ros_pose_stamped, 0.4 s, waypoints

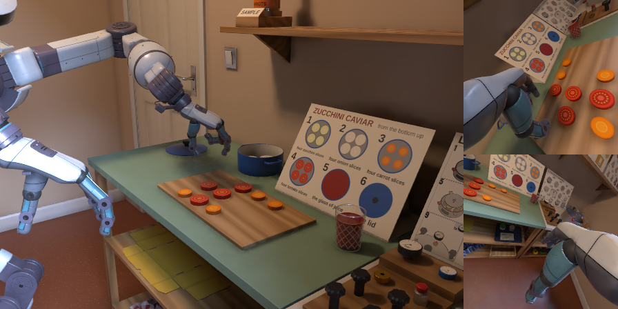R 490 -490 186, 0 0 -100, 100 0 0, 119, tips 21 -14 152, 30 130 154, 6 130 155. L 773 87 123, 11 10 -99, -98 20 -9, 42, tips 22 -15 147, 21 -101 149, 8 -54 93. Base. Camera 731 -1199 543, 8 95 -32, 100 -9 0
right_pose: {position: {x: 0.4904, y: -0.4904, z: 0.1856}, orientation: {x: 0.707, y: 0.707, z: 0.000, w: 0.000}}
right_gripper: {position: 0.1190}
right_thumb: {thumb_x: 0.0213, thumb_y: -0.0135, thumb_z: 0.1519}
right_index: {index_x: 0.0300, index_y: 0.1296, index_z: 0.1536}
right_middle: {middle_x: 0.0057, middle_y: 0.1302, middle_z: 0.1545}
left_pose: {position: {x: 0.7734, y: 0.0869, z: 0.1226}, orientation: {x: -0.633, y: 0.770, z: 0.004, w: 0.076}}
left_gripper: {position: 0.0417}
left_thumb: {thumb_x: 0.0217, thumb_y: -0.0155, thumb_z: 0.1474}
left_index: {index_x: 0.0215, index_y: -0.1009, index_z: 0.1488}
left_middle: {middle_x: 0.0085, middle_y: -0.0542, middle_z: 0.0926}
base: {forward: 0.0000, left: 0.0000, turn_left: 0.000}

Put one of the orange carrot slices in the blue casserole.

right_pose: {position: {x: 0.4905, y: -0.4905, z: 0.1859}, orientation: {x: 0.707, y: 0.707, z: 0.000, w: 0.000}}
left_pose: {position: {x: 0.7060, y: 0.0261, z: 0.0929}, orientation: {x: -0.684, y: 0.729, z: -0.005, w: 0.021}}
left_thumb: {thumb_x: 0.0220, thumb_y: -0.0161, thumb_z: 0.1472}
left_index: {index_x: 0.0215, index_y: -0.1011, index_z: 0.1488}
left_middle: {middle_x: 0.0085, middle_y: -0.0542, middle_z: 0.0927}
